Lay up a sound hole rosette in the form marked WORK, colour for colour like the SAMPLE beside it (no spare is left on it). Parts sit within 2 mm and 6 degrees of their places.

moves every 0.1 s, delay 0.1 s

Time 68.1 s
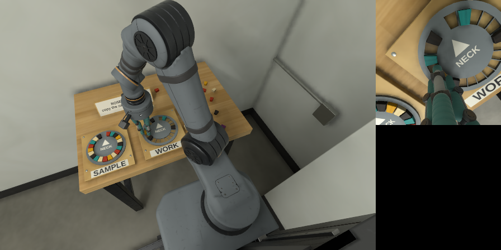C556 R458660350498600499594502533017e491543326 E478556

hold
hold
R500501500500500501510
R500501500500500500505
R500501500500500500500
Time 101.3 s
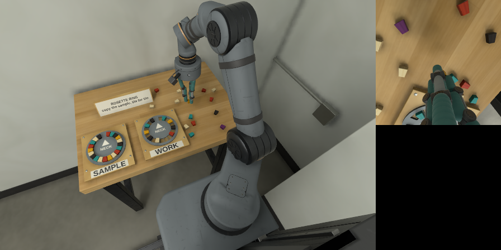C556 R503652386503600494599497511017e525550345 E478556

R483500466496466502500
R482500467496465502500
R482501467496465502500
R483501467496466502500
R484501468496466503500e496499487
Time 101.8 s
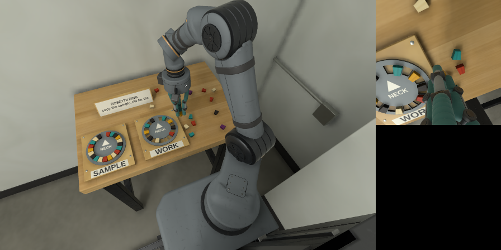C556 R493652366505599491566503575017e521546335 E478556

R484502469496466503500
R485502471496466503500
R485502472496466503500
R486503474496466504500
R488503477496466504500
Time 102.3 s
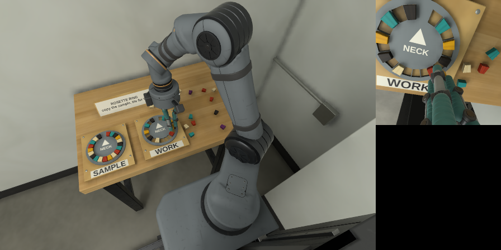C556 R484653349506599489506511599017e517545328 E478556

R490503481496467504500
R492504485496469503500
R495503491497477503500
R498502496498485502500
R500501499499493501500
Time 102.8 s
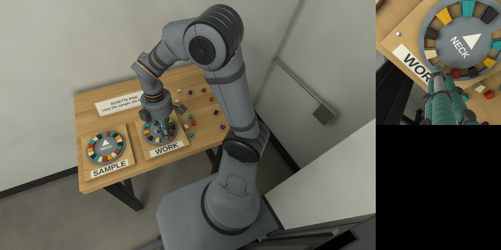C556 R480655341507599487456515589017e514545327 E478556

hold
hold
R500504501
R500508501
R500509500
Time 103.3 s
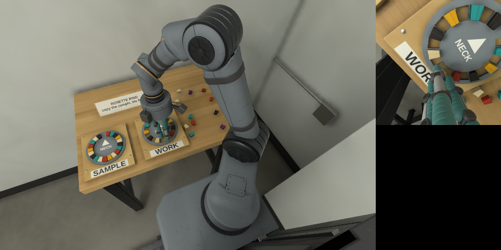C556 R480656341507599486451515586017e513546327 E478556

R500507500
R500504500
R499502501
R499501502
R498500503
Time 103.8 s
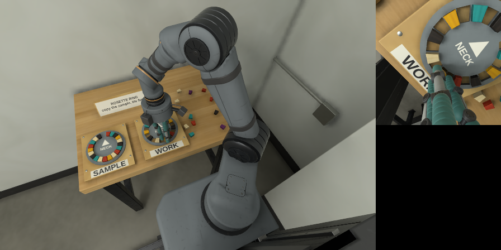C556 R479659342507599486451515586017e512547328 E478556

R498500503502500501500
R499500502504500502500
R500501500506500504500
R500501500508500505500
R500501500507500504500
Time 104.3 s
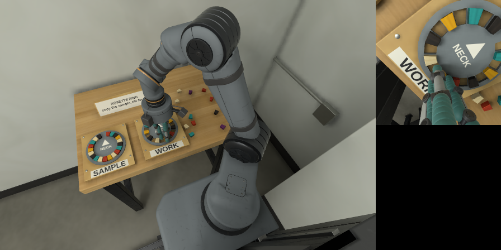C556 R479659342503600494450507587017e515545325 E478556

R500501500505500503500
R500502500
R500503500
hold
hold
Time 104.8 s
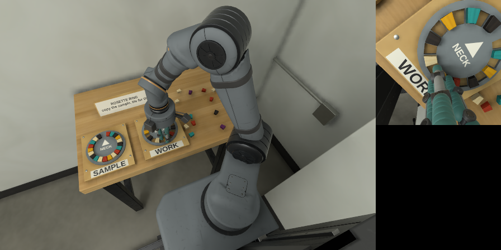C556 R479660342499600500450500587017e517545323 E478556

R500501500500500500510
R500501500500500500505
hold
hold
hold
